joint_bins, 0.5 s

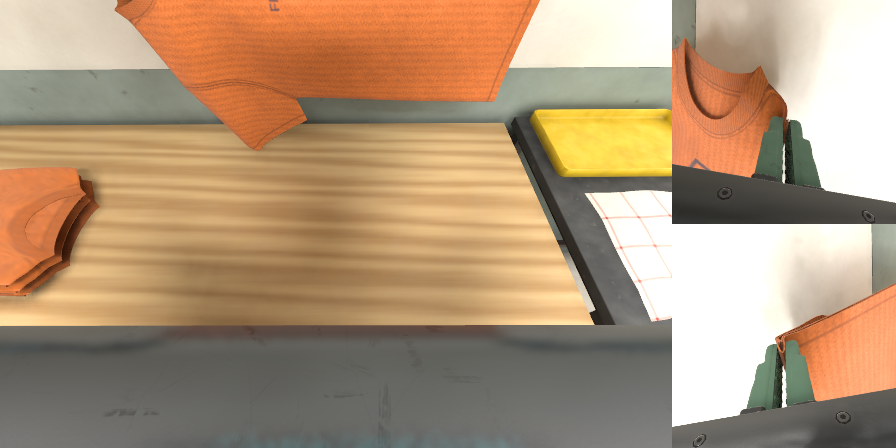R joints 123 40 -71 72 63 -73 -60, 709 -319 528, 83 0 -56, -56 -1 -83, 6. L joints 124 42 -72 74 63 -72 -58, 702 327 528, 83 1 -55, 55 0 83, 5. Torso joints 467. Base. Head 0 57. Camera 143 0 572, 54 0 -84, 0 -100 0

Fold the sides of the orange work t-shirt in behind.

112 152 128 175 128 119 150 17 113 152 128 174 127 120 150 16 128 128 128 128 128 128
